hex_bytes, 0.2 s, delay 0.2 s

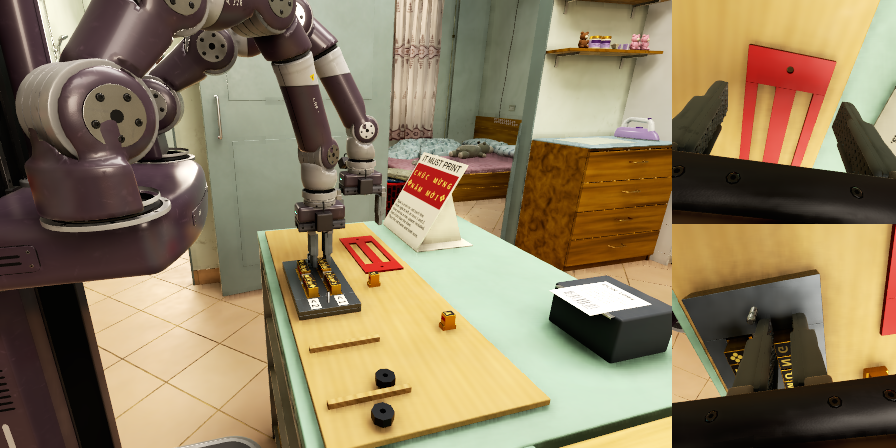R -33 332 739, 0 100 0, 96 0 26, 17. L 58 301 908, -1 100 0, 96 1 27, 94. Base. Camera 375, 0 32 95, 100 0 0

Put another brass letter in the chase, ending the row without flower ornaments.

7F680071F800800800A887AE80280E800800800000800800800
